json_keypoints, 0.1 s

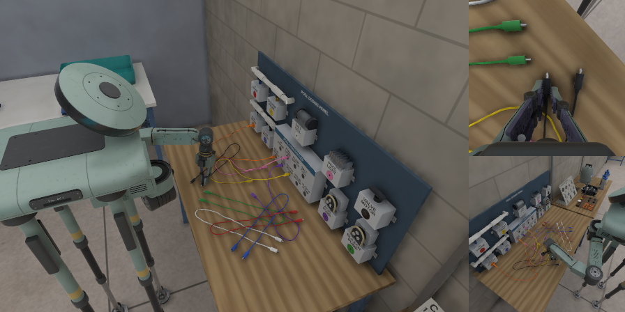R 469 243 22, -13 -12 -98, -68 74 0, 12. Base. Camera 216 -836 1072, 28 72 -63, 93 -36 0
{"arm": {"points": [484.4, 256.8, 139.6, 479.6, 230.8, 21.5, 457.5, 254.7, 21.6]}, "base": [0.0, 0.0, 0.000]}

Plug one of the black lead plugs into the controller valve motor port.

{"arm": {"points": [484.4, 256.8, 146.3, 475.3, 235.4, 28.1, 461.8, 250.1, 28.2]}, "base": [0.0, 0.2, 0.000]}
